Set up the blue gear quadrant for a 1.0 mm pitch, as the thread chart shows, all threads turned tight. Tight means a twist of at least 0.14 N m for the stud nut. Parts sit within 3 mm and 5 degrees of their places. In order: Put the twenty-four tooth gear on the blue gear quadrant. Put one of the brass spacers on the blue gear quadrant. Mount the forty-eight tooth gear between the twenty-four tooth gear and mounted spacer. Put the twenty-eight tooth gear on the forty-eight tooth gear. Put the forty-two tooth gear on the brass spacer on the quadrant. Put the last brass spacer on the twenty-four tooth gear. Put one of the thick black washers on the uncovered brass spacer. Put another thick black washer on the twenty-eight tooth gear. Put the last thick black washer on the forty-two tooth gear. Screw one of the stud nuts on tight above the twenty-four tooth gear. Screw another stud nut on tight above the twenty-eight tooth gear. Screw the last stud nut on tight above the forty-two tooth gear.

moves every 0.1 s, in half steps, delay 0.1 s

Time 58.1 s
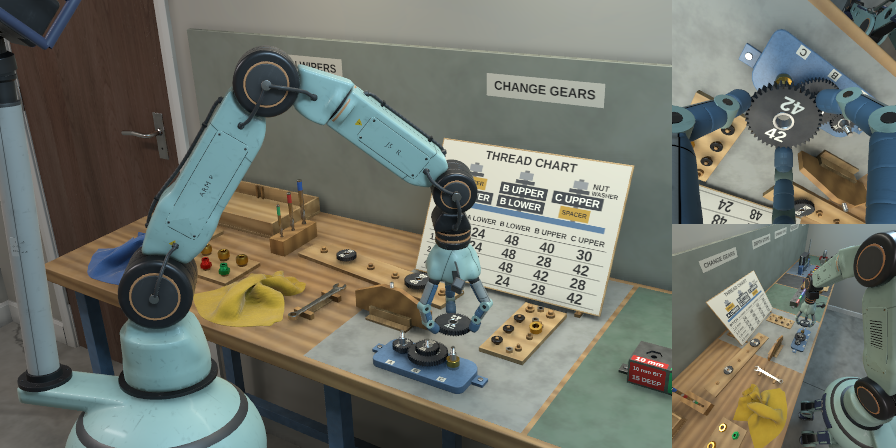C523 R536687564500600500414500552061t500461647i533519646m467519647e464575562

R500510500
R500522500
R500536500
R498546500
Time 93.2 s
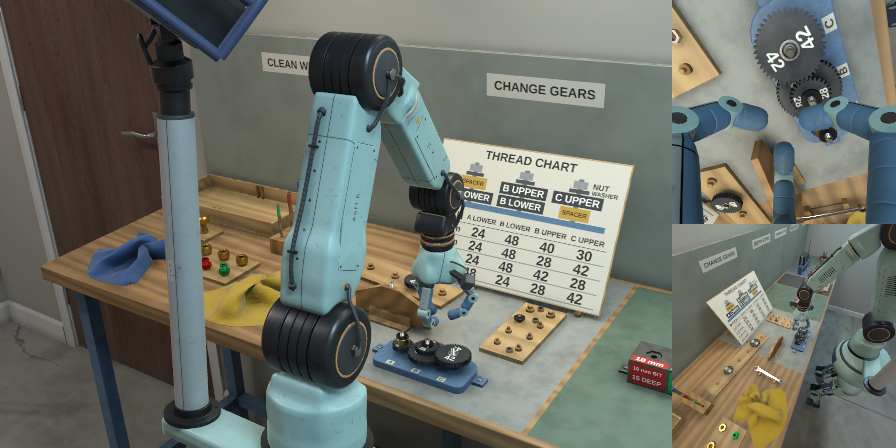C523 R535693579500600500400500499029t500477633i519511633m481511633e503567530

R590504559500472500500
R590512559500470498500
R590520559500472498500
R589528556500472498500
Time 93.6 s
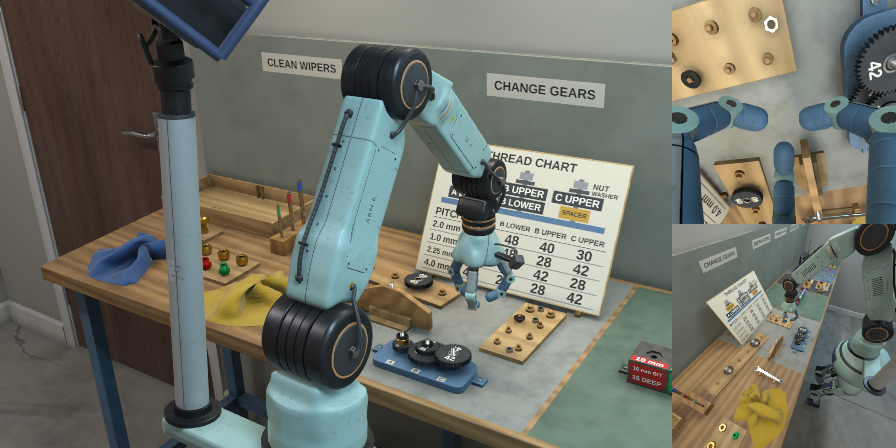C523 R555694591500600500402500478029t500477633i519511633m481511633e515577541

R576532550502474498500
R563530541502480498500
R543522529500488498500
R525516517500492498500
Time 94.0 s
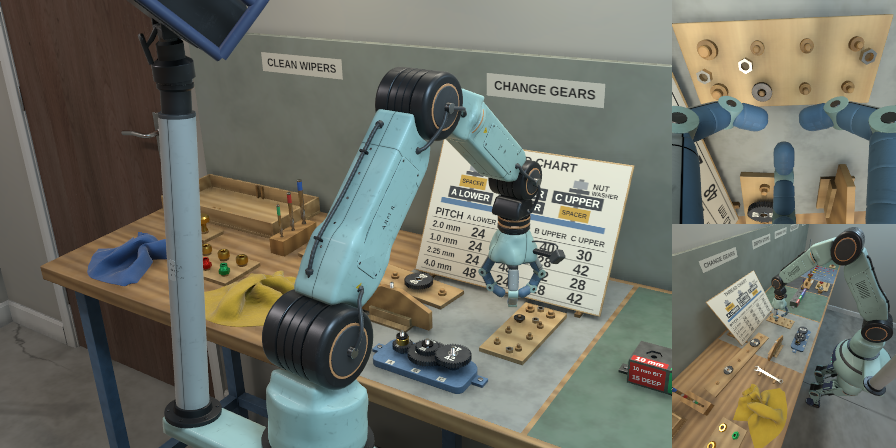C523 R571700601500600500408500462029t500477633i519511633m481511633e524587549

R511508508
hold
hold
hold
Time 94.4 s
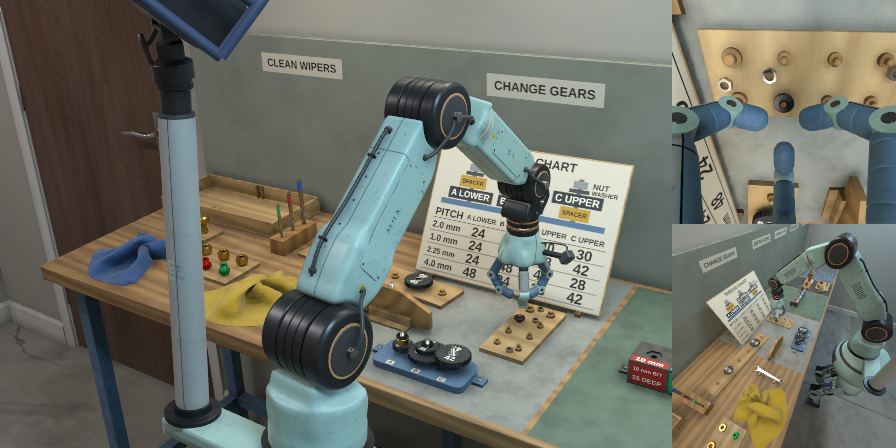C523 R573702603500600500409500459029t500477633i519511633m481511633e525588550

R500508500
R500518500
R498528500
R498532502
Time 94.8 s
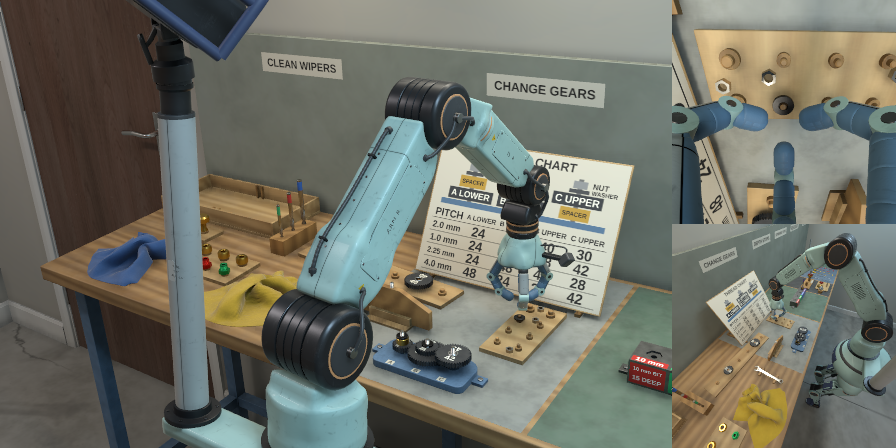C523 R573704603500600500409500459029t500477633i519511633m481511633e526590551

R498530502
R500524500
R500518500
R500516500t500506500i495498500m505497500
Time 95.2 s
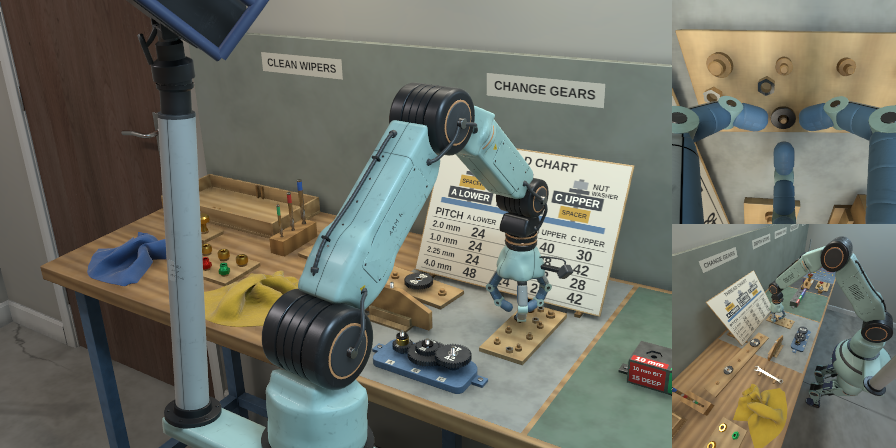C523 R573710603500600500409500459029t500477633i519511633m481511633e527593553

R500510500
R500502500500502498500i495497500
Rt500504500i495497500m505497500
R500500500500500500500t500503500i495497500m505497500
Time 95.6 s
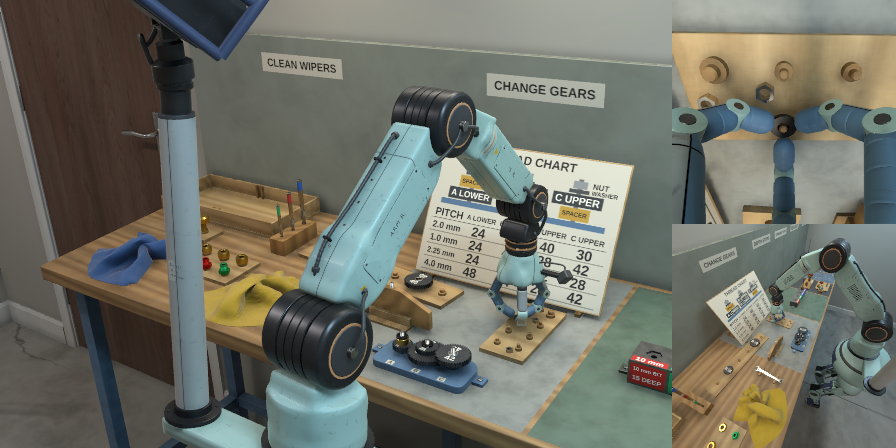C523 R573712603501600500408501460018t500483633i515508633m485509633e528593553

Rt500504500i495497500m505497500
Rt500501498i497498497m503498497
Rt500503497i494497495m506497495
Rt500503496i493496494
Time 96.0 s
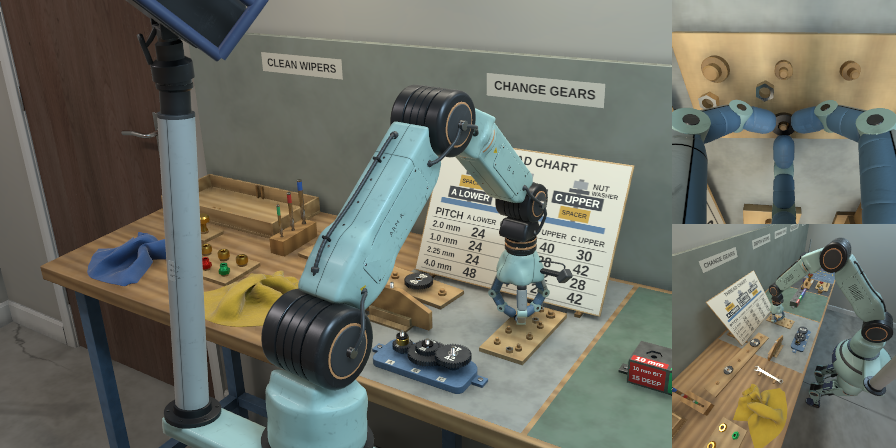C523 R573712603501600500408501460016t500484633i513507634m486508634e528593553

Ri494497495
hold
R500500500i494497496
R500494500
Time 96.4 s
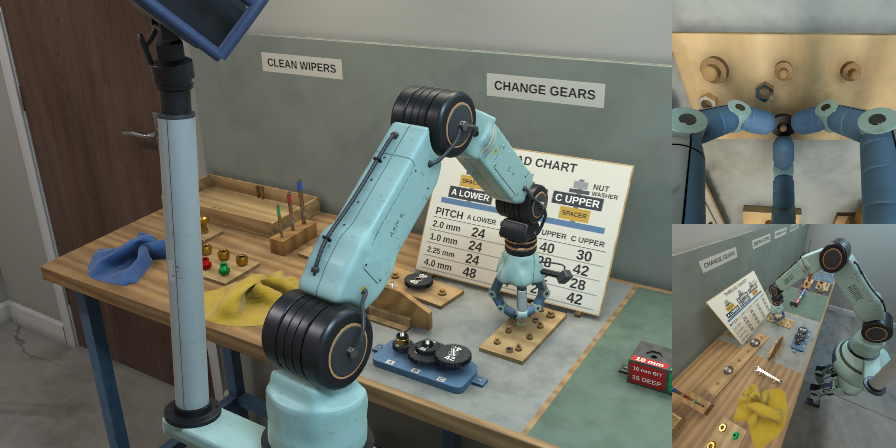C523 R573712603501600500408501460016t500483632i514507633m486508633e528593553

R500486500
R500482500
R500480500500502500500
R498472500500504500500
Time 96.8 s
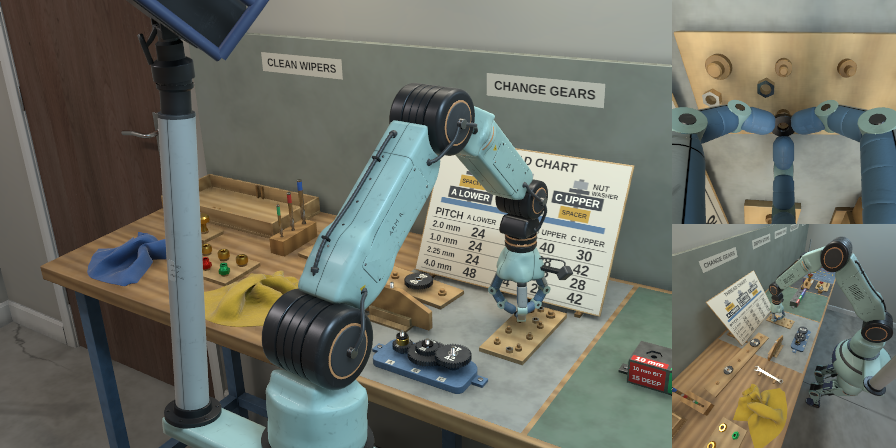C523 R573709603501600500408501460016t500483632i514507633m486508633e527591552

R496462497500504500500
R490452490500506500500
R483444480500510502500
R473446470500512502500
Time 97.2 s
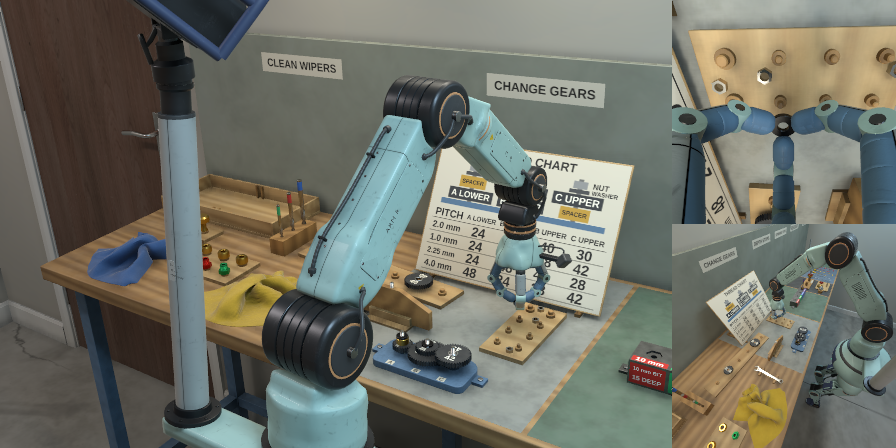C523 R571700601501600500407501464016t500483632i514507633m486508633e523585548

R463456460500512500500
R451468450500514500500
R443480440500516502500
R436490432498518502500
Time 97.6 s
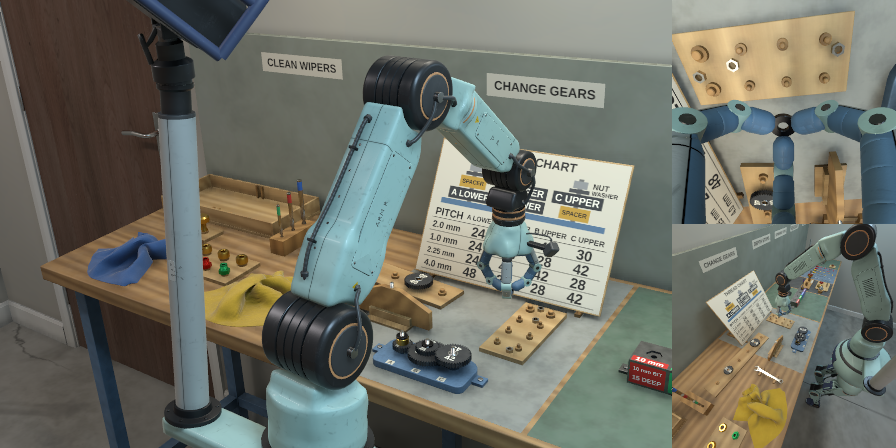C523 R562691592501600501403501474016t500483632i514507633m486508633e514575538

R431496427498518500500
R426500422500518500500
R427500425500518502500
R438500433498514502500
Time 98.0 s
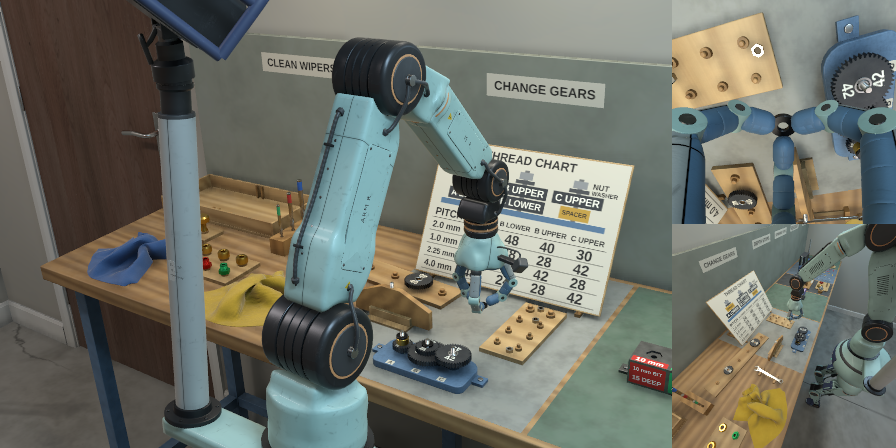C523 R546690576501600501401501488016t500483632i514507633m486508633e503566527

R448500445498510502500
R463500462500508502500
R478500477
R490500488
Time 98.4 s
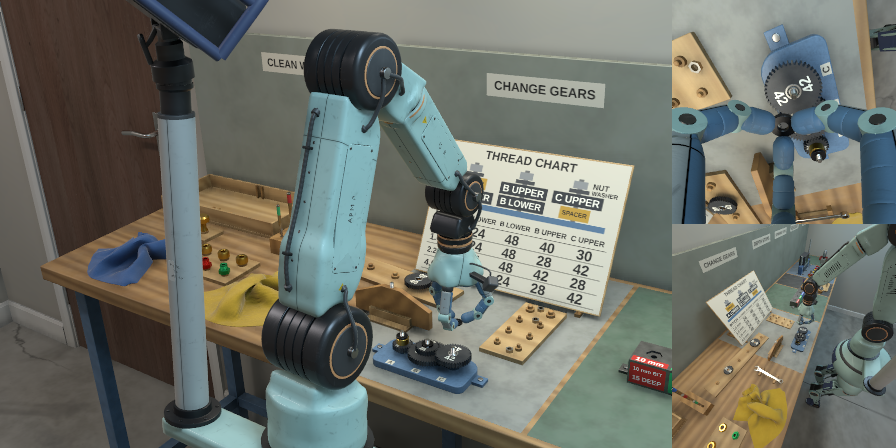C523 R536690565500600501400501495016t500483632i514507633m486508633e497563520

hold
hold
hold
R500510500
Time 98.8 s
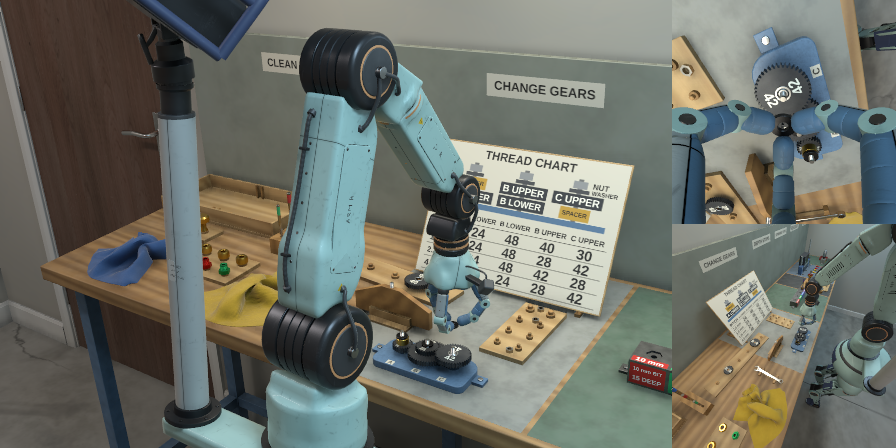C523 R535690564500600501400500495016t500483632i514507633m486508633e497563520

R500524500
R502538500500502500500
R502546500t500503498m507497495
R500538500
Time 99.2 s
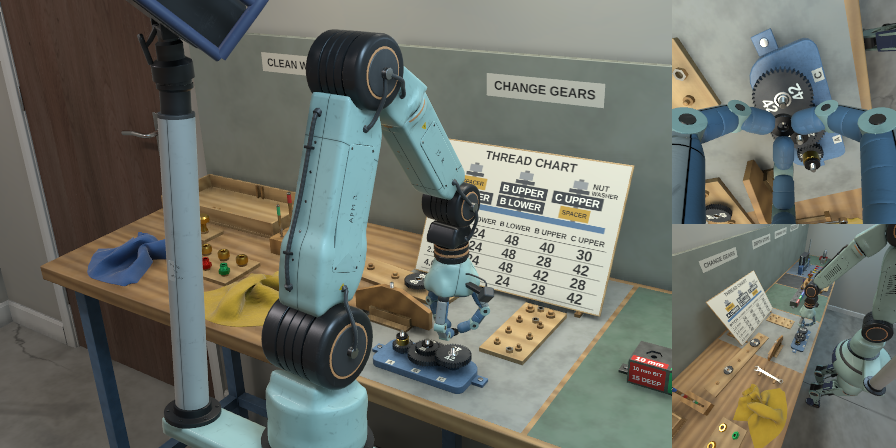C523 R535697564500600500400500496016t500483632i514507633m486508633e501565525

R500526500
R500518500
R500516500
R500514500
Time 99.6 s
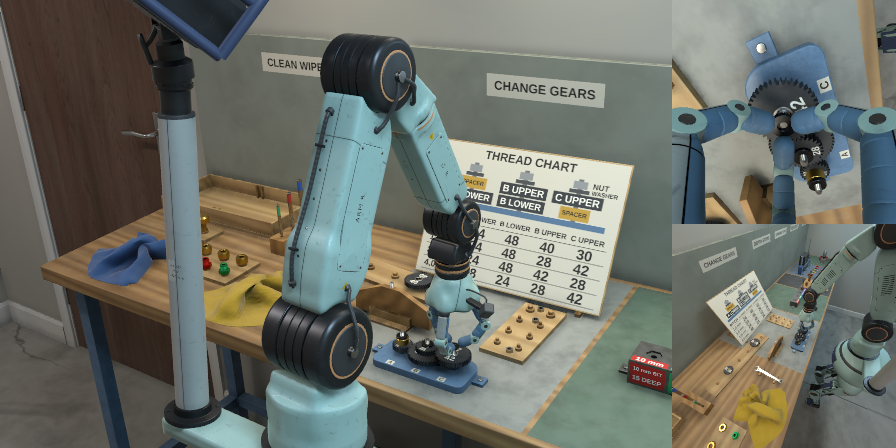C523 R535702564500600500400500496016t500483632i514507633m486508633e504567528

R500512500
hold
R500502500
hold
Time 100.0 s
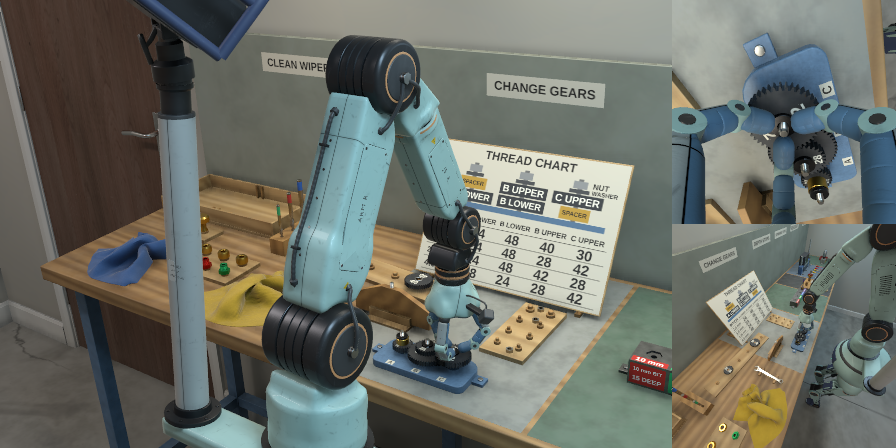C523 R535704564500600500400500496016t500483632i514507633m486508633e505568529

hold
Rt500502499i497499498m503498498
R500500500500502500500t500501500i499500500m501500500
Rt500498500i502501500m498501500
R500500500500498500500t500495500i504502500m496502500
